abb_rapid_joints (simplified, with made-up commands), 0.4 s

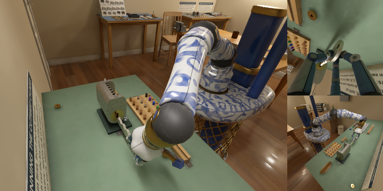R joints -15 62 32 54 -50 91 44, 599 176 89, -2 -47 -88, 100 0 -2, 2, tips 0 -12 146, 5 6 144, -5 6 144. Torso joints 494. Base. Camera 767 443 514, -44 -69 -58, -87 49 7
MoveAbsJ [-14.6,61.8,32.1,54.0,-49.6,91.3,44.2], v10, fine, tool0;
g_MoveTo 2.1;
Set_thumb [0.0,-12.0,146.1];
Set_index [4.7,5.9,143.7];
Set_middle [-5.0,5.7,144.5];
Set_torso [494.0];
Set_base [0.0,0.0,0.0];

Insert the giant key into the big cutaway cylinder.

MoveAbsJ [-13.9,61.0,32.0,55.8,-49.5,90.6,44.6], v20, fine, tool0;
g_MoveTo 29.8;
Set_thumb [0.0,15.9,127.1];
Set_index [-22.6,-12.5,117.9];
Set_middle [22.9,-13.6,117.5];
Set_base [-0.1,0.0,0.0];
